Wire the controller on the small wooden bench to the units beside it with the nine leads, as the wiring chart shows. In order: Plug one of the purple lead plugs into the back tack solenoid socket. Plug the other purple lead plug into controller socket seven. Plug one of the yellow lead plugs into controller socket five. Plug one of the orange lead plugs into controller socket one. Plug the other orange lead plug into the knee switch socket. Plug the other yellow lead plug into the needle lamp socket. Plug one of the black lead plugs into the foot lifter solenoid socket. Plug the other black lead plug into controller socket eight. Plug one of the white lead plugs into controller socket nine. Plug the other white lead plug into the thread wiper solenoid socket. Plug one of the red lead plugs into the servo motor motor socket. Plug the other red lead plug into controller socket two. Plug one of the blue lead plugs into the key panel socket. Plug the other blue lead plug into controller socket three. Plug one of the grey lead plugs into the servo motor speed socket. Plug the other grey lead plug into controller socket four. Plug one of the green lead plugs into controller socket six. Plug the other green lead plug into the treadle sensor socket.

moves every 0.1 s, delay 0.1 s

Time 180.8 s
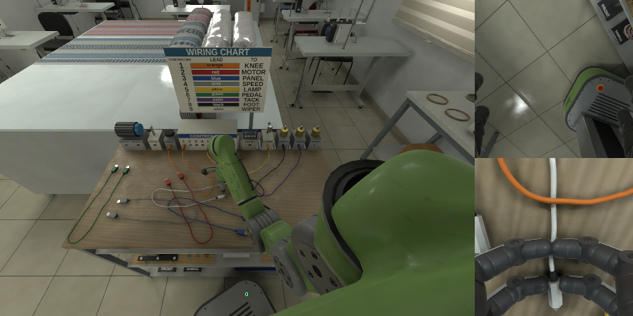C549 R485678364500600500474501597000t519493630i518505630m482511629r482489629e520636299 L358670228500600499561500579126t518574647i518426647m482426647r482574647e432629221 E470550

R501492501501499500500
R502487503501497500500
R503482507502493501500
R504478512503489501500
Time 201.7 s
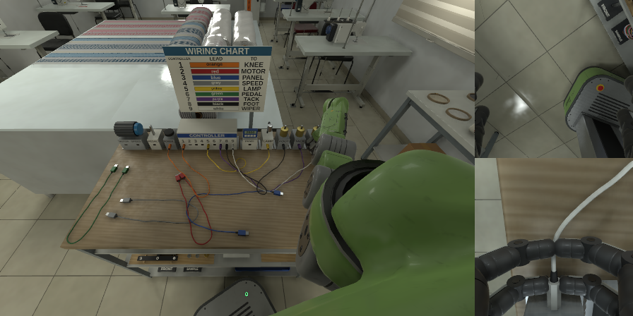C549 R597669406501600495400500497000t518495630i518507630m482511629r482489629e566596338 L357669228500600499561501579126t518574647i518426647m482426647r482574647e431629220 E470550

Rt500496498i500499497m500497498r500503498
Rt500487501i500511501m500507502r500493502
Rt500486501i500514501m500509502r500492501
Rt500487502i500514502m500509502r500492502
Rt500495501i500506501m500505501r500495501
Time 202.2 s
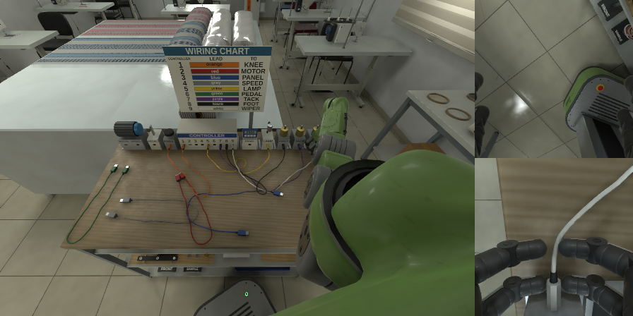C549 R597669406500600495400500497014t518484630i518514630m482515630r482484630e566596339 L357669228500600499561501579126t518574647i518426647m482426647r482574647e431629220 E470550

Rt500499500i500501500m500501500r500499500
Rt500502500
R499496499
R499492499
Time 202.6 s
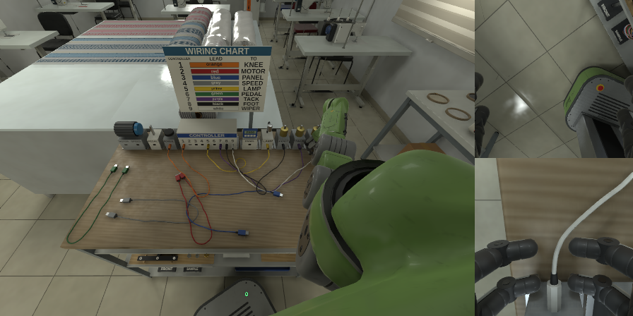C549 R597669406500600495400500497024t518480631i518520631m482520631r482480631e566596339 L357669228500600499561501579126t518574647i518426647m482426647r482574647e431629220 E470550

R500487497
R499484492
R496482484501498500500
R491484476501496500500
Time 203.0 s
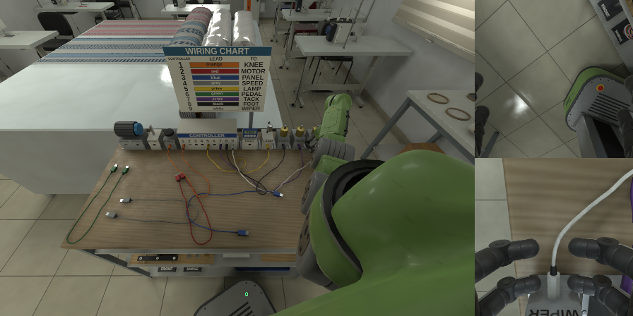C549 R597664404501600496400500497023t518481631i518520631m482520631r482480631e566598337 L357669228500600499561501579126t518574647i518426647m482426647r482574647e431629220 E470550

R483490467501494500500
R477496462500492500500
R472501459500490501500
R469503458500489501500
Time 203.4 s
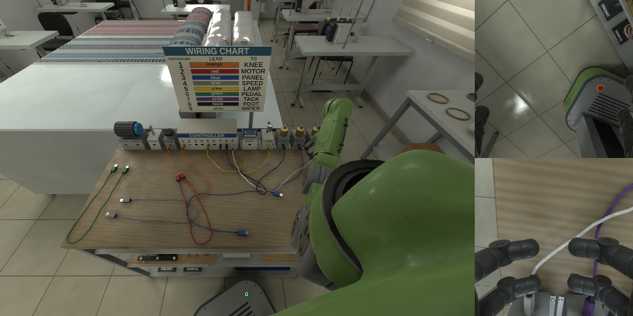C549 R589660390502600499401501486023t518481631i518520631m482520631r482480631e559610323 L357669228500600499561501579126t518574647i518426647m482426647r482574647e431629220 E470550

R469505457499488501500
R469506459499488501500
R472505463499489501500
R476504468499490501500
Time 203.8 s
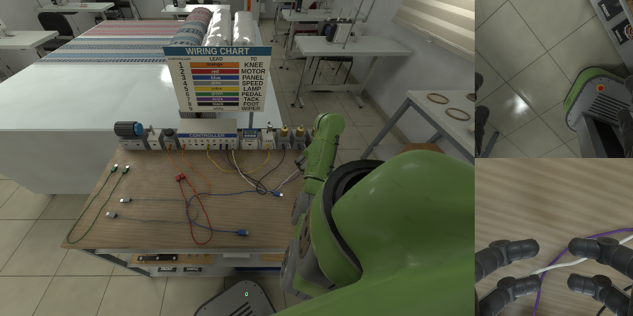C549 R576662373501600500405501470023t518481631i518520631m482520631r482480631e550620305 L358669228500600499561501579126t518574647i518426647m482426647r482574647e431629221 E470550

R483504477499493501500
R490503486499496501500
R495502493
hold
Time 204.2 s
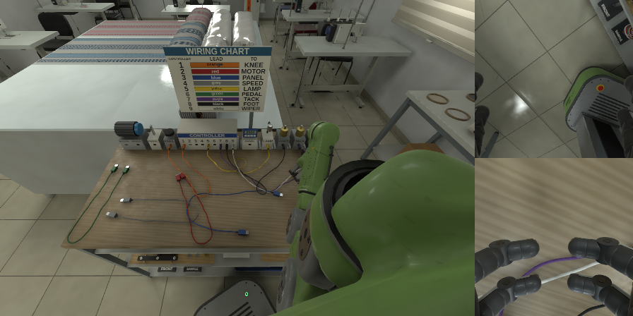C549 R569663364500600500408501461023t518481631i518520631m482520631r482480631e545623295 L358670228500600499561500579126t518574647i518426647m482426647r482574647e431629221 E470550

R501500499
hold
hold
hold
R500500499
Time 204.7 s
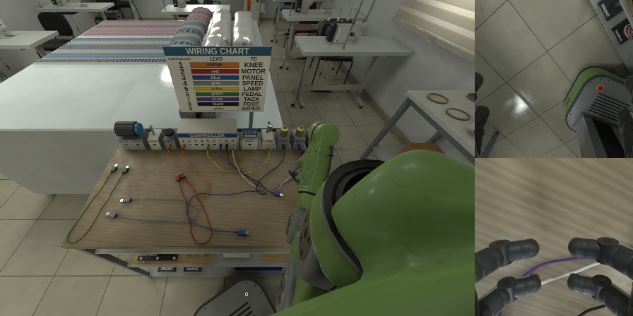C549 R569663364500600500408500461023t518481631i518520631m482520631r482480631e545622294 L357670228500600499561500579126t518574647i518426647m482426647r482574647e431629221 E470550

R500501499
hold
hold
hold
B501502500
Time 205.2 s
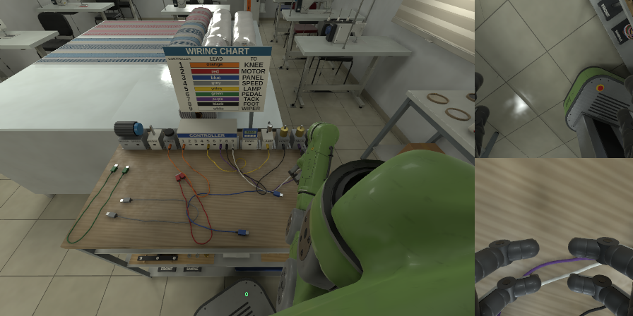C549 R569664364500600499408500461023t518481631i518520631m482520631r482480631e545623294 L357670228500600499561500579126t518574647i518426647m482426647r482574647e431629221 E470550

B504507500
B507513500
B511520500
R497498499 B515527500
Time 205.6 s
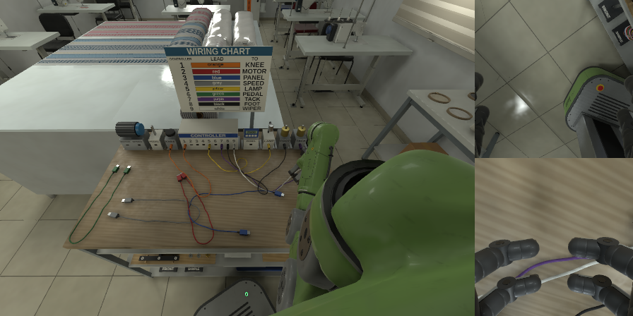C549 R568664364500600499408499461023t518481631i518520631m482520631r482480631e543623294 L357669228499600499561501579126t518574647i518426647m482426647r482574647e429629221 E470550

B519534500
B522539500
B525544500
B527549500
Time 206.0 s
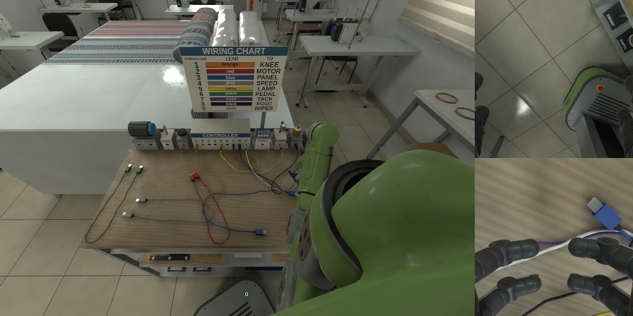C549 R568664364500600500408500461023t518481631i518520631m482520631r482480631e544623294 L357669228500600500561501579126t518574647i518426647m482426647r482574647e430629221 E470550

B530553500
B532556500
B533559500
B533561500
